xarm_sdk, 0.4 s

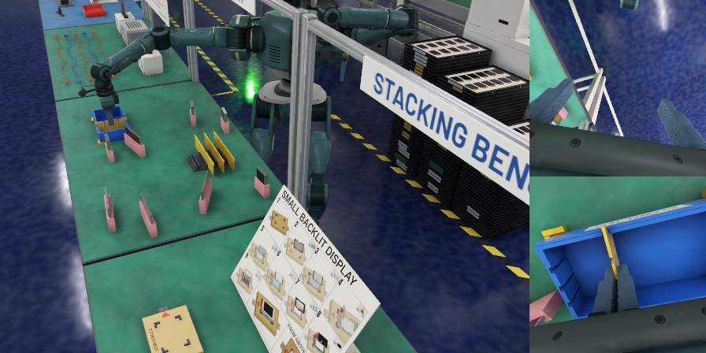R 324 -702 51, 0 1 -100, -87 -50 0, 4. L 395 132 312, 0 0 -100, 0 100 0, 110. Base. Camera 2016 112 960, -83 -9 -55, -12 99 0
right.set_servo_cartesian([324.4, -702.2, 50.5, -180.0, 0.3, -60.3])
right.set_gripper_position(28)
left.set_servo_cartesian([395.1, 132.4, 312.0, -180.0, 0.0, -179.9])
left.set_gripper_position(850)
base.move(0.0, 0.0, 0.0)

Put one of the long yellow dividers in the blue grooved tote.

right.set_servo_cartesian([324.3, -702.1, 56.0, -179.9, 0.3, -60.3])
right.set_gripper_position(132)
base.move(-0.1, 0.2, 0.0)
